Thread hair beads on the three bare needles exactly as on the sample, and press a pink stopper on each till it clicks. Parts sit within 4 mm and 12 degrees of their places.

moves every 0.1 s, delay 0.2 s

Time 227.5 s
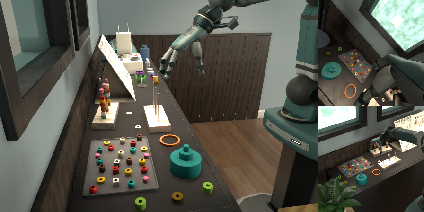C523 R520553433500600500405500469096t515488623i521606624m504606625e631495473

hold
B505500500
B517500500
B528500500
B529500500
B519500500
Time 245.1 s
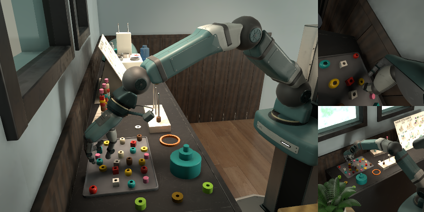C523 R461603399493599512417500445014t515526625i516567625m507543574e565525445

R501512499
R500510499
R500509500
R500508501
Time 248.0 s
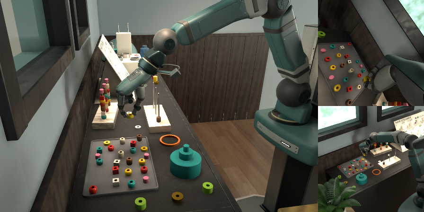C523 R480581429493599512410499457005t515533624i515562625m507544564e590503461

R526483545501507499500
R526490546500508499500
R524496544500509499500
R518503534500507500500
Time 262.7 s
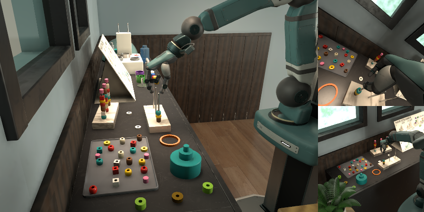C523 R499574457499599489400500508008t515531624i516564625m506543573e612496470

R483517448499491500500t501506499i501494499m500500497
R483517448499491500500t501508498i501493498
R483517449499492500500m500500497
R484518448499493501500t499493502i498506502m500500502
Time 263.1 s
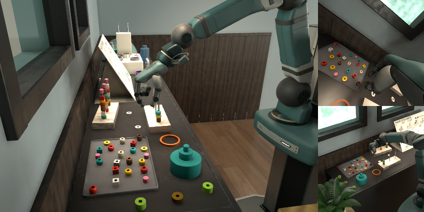C523 R491580437501599489400500494004t516533623i516561624m506543572e601498465

R484518448499493501500
R483517448499493500500t499492502i499506502
R483517449499494500500m500500502
R483517449499494501500
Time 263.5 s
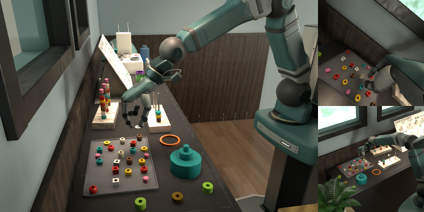C523 R484588415503599488402500482006t515532624i515563625m507543572e588504457

R484518451499495501500
R486519455499496501500
R489520464499496501500
R493520478
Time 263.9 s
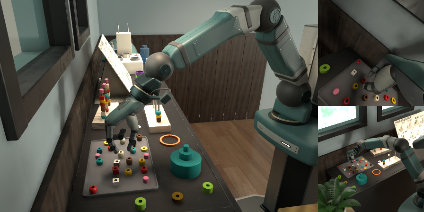C523 R476595393504599488404501473010t515529624i515565625m507543574e576514447

R497516490
hold
R500502499
R500500500500500500500
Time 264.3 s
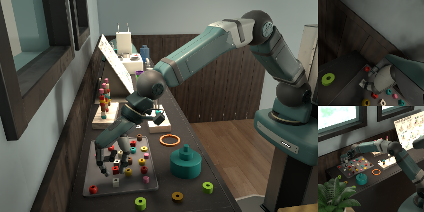C523 R473603383504599487405500469010t515529624i515565625m507543574e570521441

hold
hold
R500505500
R500510501
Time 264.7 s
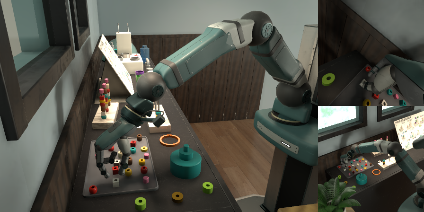C523 R473603383504599487405500469010t515529624i515565625m507543574e570521441

R500511501
R500508501
R500507500
R500507500
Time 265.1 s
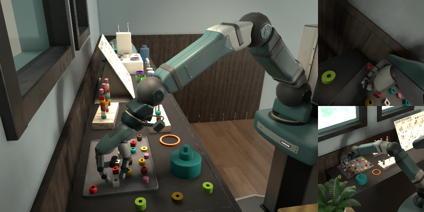C523 R473607383504599487405500469010t515529624i515565625m507543574e569522441

hold
hold
R500500500t500505500i500496500
hold
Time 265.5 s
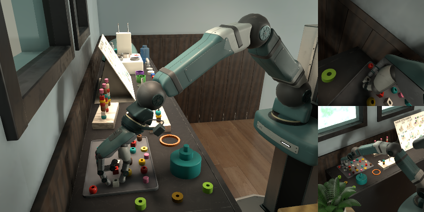C523 R473609383504599487405500469010t515529624i515565625m507543574e569523441

Rt500505500i500495500
Rt500505500i500495500
Rt500503499i500497499
Rt500507497i501493497m500501498
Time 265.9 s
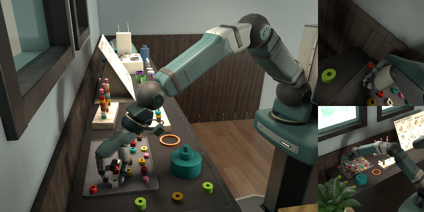C523 R473609383504599487405500469005t515533625i515562626m507543574e569523441

R500499500t501510496i502490496m500500497
R500490501m500500497
R501481503m500500497
R505476515500502500500m500500497
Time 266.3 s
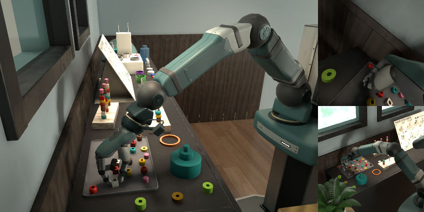C523 R473609383504599487405500469003t515534624i516560625m507543572e569523441

R510476528500504500500m500500497
R513477538500505500500
R515480543500506500500m500500497
R515481546500506500500
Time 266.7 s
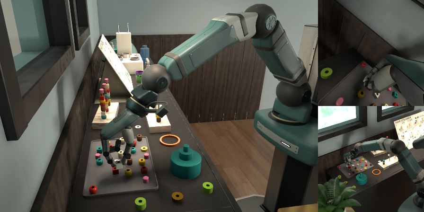C523 R476599391503599486404500473003t515534624i516560625m507544568e574517445

R515481546501506499500m500500497
R515481547501507499500
R515482547500507499500m500501498
R515481547500508500500
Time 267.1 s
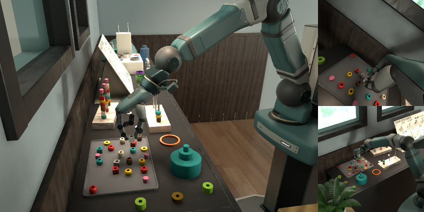C523 R483590411502599486402500482003t515534624i516560625m507544565e584507455

R515481547500508500500
R515482548501508499500
R515482548501508499500
R515481548501509499500
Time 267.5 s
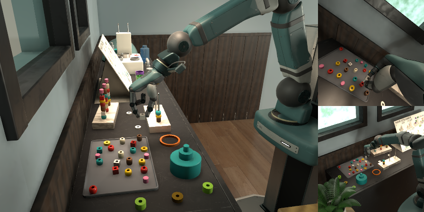C523 R490582431500599485400499494004t515534624i516560625m507545564e597500463

R515481548500509500500
R515483546500509500500
R513485543501509499500
R510493534501507499500
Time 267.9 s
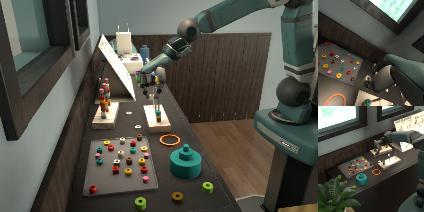C523 R496574450498599486400499508004t515534624i516560625m507545564e609496468

R506501523501504500500
R502503512500502500500
R500501505500501500500
Rt502509497m500500499
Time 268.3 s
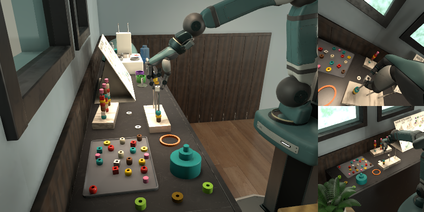C523 R500572462497599486401500516004t515534624i516560625m507545564e615495470

hold
hold
hold
R501502500
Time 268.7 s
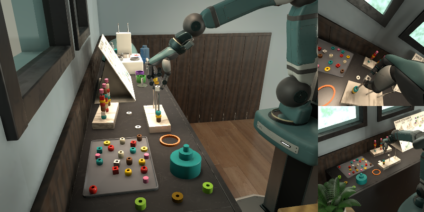C523 R500572463497599486401500517004t515534624i516560625m507545563e616495470

R502505500
R501508500
R500509500
R500510500501499500500
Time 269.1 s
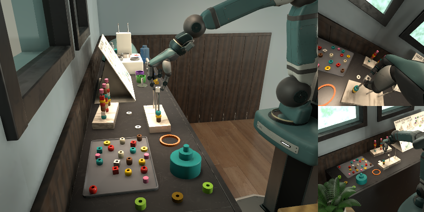C523 R501574463497599486401500517004t516534624i516560625m507545563e616495470

R500510500502497499500
R500510499505493499500
R499509499508489499500
R500508499509487500500
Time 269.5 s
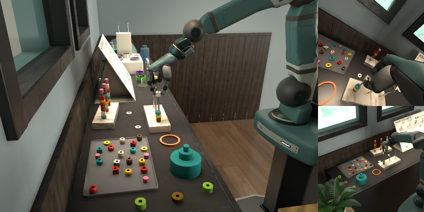C523 R501578463499599489401500513004t516534624i516560625m507545563e614495470

R500508498509487500500
R500509498508488500500
R500508499507490500500t501507498i500493498
R500505499504494500500t500502499i500498499
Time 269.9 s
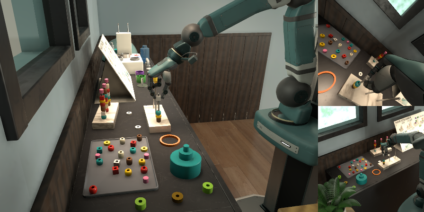C523 R501582463500600502400500494004t516534624i516560625m507545563e612496470

Rt500499500i500501500
Rt500497500i500503500
Rt500497500i500503500
hold
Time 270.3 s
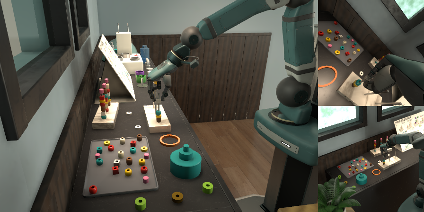C523 R501584463500600507401500487006t516532624i516562625m507545563e610496470

Rt500497500i500502500m500500502
Ri500502500m500499506
Rt500498501m499500507
Ri500502501m500500504
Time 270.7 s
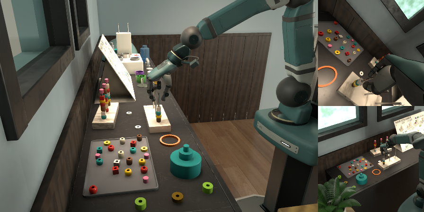C523 R501584463500600507401500487011t516529624i516565625m507544564e610496470

Rm500500502
Rt500499500m500500502
hold
R500498500m500500502
R500488500m500500502
R500478498500499500500m500500502
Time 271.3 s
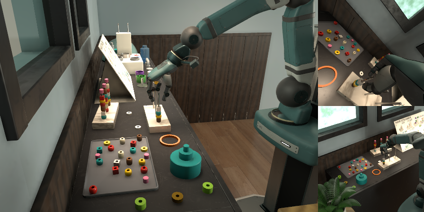C523 R501584463500600507401500487014t515527624i516567626m506544571e610496470

R499478488501495500500m500500502
R496484475503491501500
R494498464504487501500m500500501
R494511456504485501500
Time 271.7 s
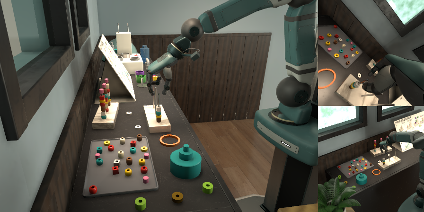C523 R501576461499600508401500484014t515527624i516567626m507544573e613496470

R494518452504484501500
R494519451504484502500
R495519451504484503500
R495519450504484503500
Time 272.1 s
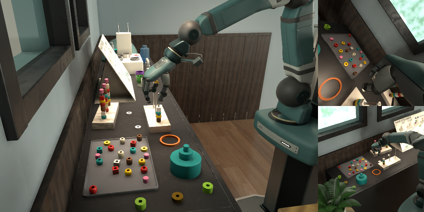C523 R498579444495599513407501463014t515527624i516567626m507544574e607497467

R494520449504484503500
R494520449504485503500
R495520449503485503500
R496520450503486504500
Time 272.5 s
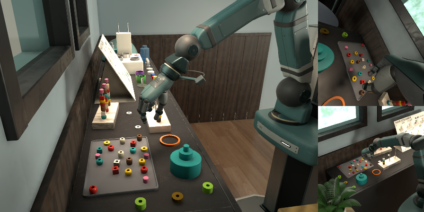C523 R495587423488598518419501441014t515527624i516567626m507544574e598499461

R496520455502488504500
R496520461502490503500
R498520474501493502500
R500519486500496501500
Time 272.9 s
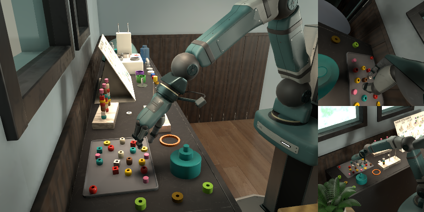C523 R492596403479596519433500426014t515527624i516567626m507544574e590504453

R501512494
hold
hold
R500499500500500500500
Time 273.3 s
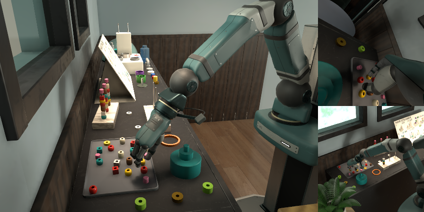C523 R491603396476595519438501421014t515527624i516567626m507544574e585508448

R500501500
R500505500
R500509499
R500510499
R500510500
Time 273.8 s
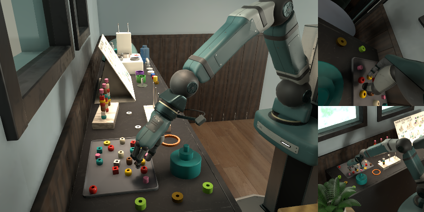C523 R491604396476595519438500421014t515527624i516567626m507544574e585508448

R500509500
R500507500
R501504500
hold
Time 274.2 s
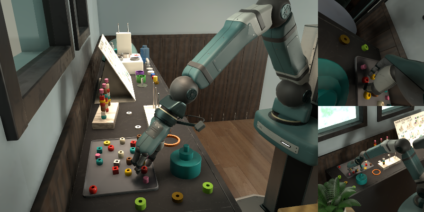C523 R491609395476595519438500421014t515527624i516567626m507544574e583510447

R500500500
Rt500505500i500493499
hold
Rt500505500i500494500
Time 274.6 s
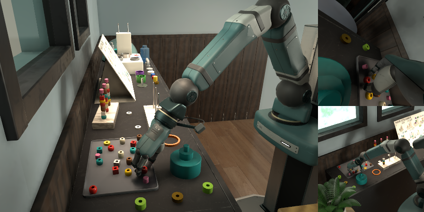C523 R491610395476595519438500421014t515527624i516567626m507544574e583510447

Rt499500500i499500500
Rt500504499i500496499
Rt500508497i501492497m500500497
R500499500t501510497i502490497
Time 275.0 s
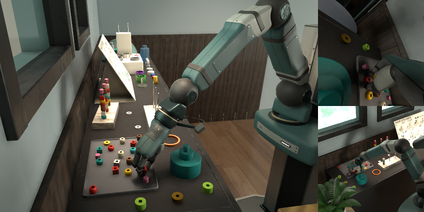C523 R491610395476595519438500421008t515530625i515562626m507544574e583510447

R500490500m500500497
R500481503t501510498i502490497m500500497
R502475513500502501500m500500497
R503471524500504500500m500500497
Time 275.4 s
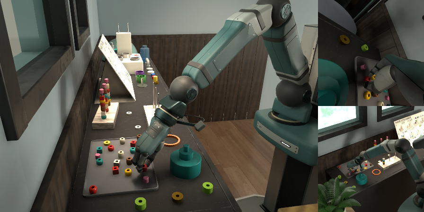C523 R491607395476595519438500421006t515532624i516561625m507544571e583509447

R505470533500505500500
R505471539500506500500m500500497
R505472542500507500500
R505473543500507499500m500500497
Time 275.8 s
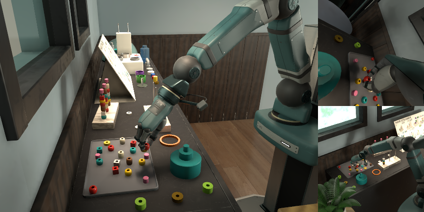C523 R493595407477595520434500425006t515532624i516561625m507544567e591504453

R505473543500508500500
R505473543500508500500
R505473545501508499500m500501498
R505474546501508499500
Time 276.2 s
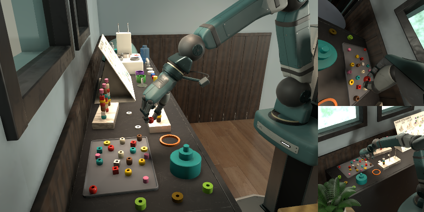C523 R496583424479595522426499433006t515532624i516561625m507544564e601499462

R505479547500509500500
R505483548500510500500
R505489549500510500500
R504495547501510500500
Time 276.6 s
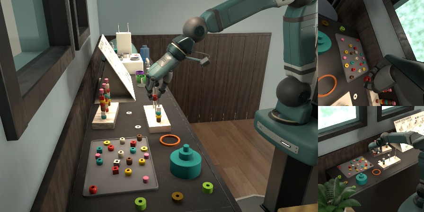C523 R498572444482595525417499444006t515532624i516561625m507545562e611496467

R503503536501507499500
R502508523501505499500
R501506512
R500502505
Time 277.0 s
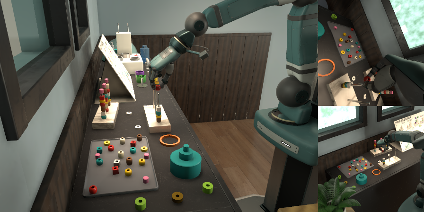C523 R500571460486595527411500454006t515532624i516561625m507545562e616495470

hold
hold
R501503501
R502506500
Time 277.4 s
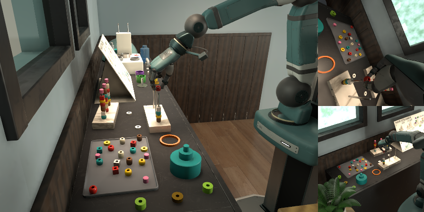C523 R500572462487595528410500455006t515532624i516561625m507545562e616495470

R501507500500500501500
R500508500
R500512500
R500515500
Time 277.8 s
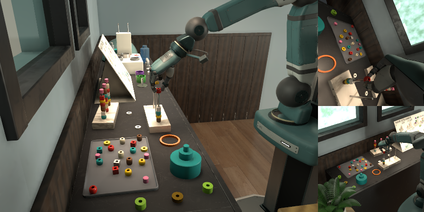C523 R501575462486595528410500455006t515532624i516561625m507545562e616495470

R500517500
R500518500t501507498i500493498
R500512500t500502499i500498499
Rt500499500i500501500
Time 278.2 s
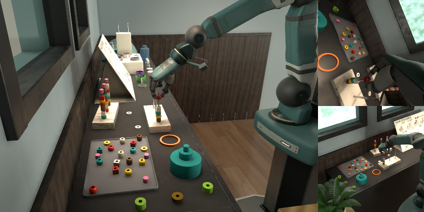C523 R501582462486595528410500455006t515532624i516561625m507545562e614495470

Rt500497500i501503500
Rt500495500i500505500
Rt500496500
Rm500499504
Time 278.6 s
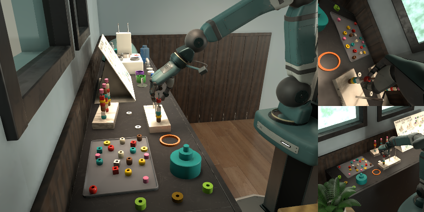C523 R501584462486595528410500455010t516529624i516563625m507545562e613496470

Rm500499506
Rm500500506
Rm499500506
Rm499500502
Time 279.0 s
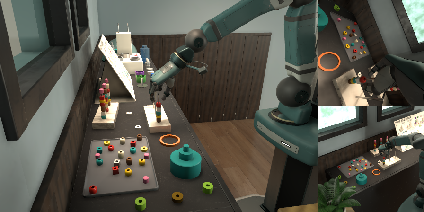C523 R501584462486595528410500455015t515526624i516567625m507544567e613496470

Rm500500502
Rm500500502
R500498500
R500487500m500500502
R498476498m500500502
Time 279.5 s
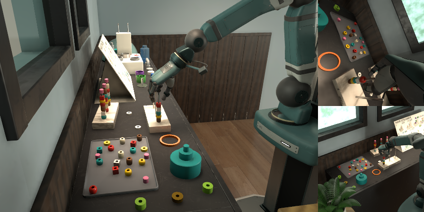C523 R501584462486595528410500455015t515526624i516567625m506544572e613496470

R493472489500497500500
R487475477501495500500t500501500
R481489466501492500500t500505499i500496499
R476504459501491500500t500501500i499500500
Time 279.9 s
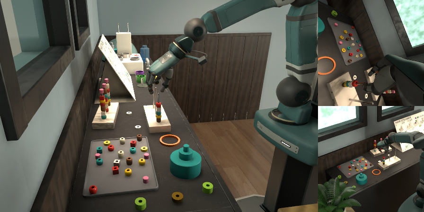C523 R499574459485595528412500453015t515526624i516567625m506544574e614495470

R475517457500491501500t500503499i500497499
R477524457500492501500t500506499i500494499m500500497
R478528458500492501500t500501500i500499500m500500501
R478530459500493501500t500503500i500498500m500500499
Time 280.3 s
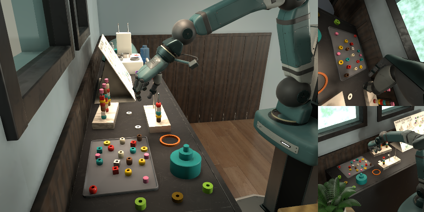C523 R489577442481595527419500442010t516529624i516565625m506544574e604498466

R479531460500493501500t500496501i500504501m500500502
R480531461500493501500
R481530464500494501500
R484529469500495501500
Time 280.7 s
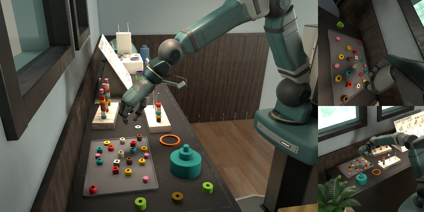C523 R479589425478594525425501433009t515530624i516564625m506544573e589503460

R490526480
R495522489
R499512495500499501500
R500504498
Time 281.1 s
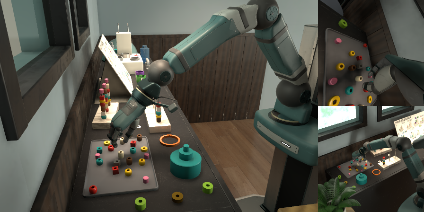C523 R473601414476594524429500429012t515528624i516566625m506544574e578511453

hold
hold
R500505500
R500509500
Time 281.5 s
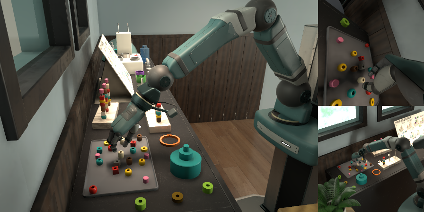C523 R472603414475594524430500429012t515528624i516566625m506544574e576512452

R500510500
R500509500
R500507500
R500506500
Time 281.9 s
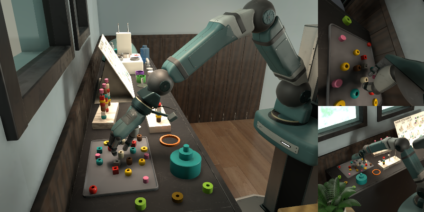C523 R472607414475594524430500429012t515528624i516566625m506544574e575513452

R501504500
hold
R500500500
Rt500505500i500496500
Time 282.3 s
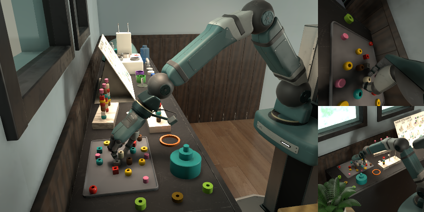C523 R472609414475594524430500429012t515528624i516566625m506544574e574514451

hold
Rt500505500i500496500
Rt500502500i500495500
Rt500503499i500497499
Rt500507498i501493498m500500497
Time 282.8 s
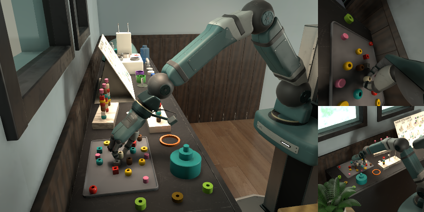C523 R472609414475594524430500429006t515532625i516563626m506544574e574514451

R500499500t501511497i502491497
R500490500i501491497m500500497
R501480502500501500500t501511497i501490497m500500497
R506473510500502500500t500507498i500493498m500500497
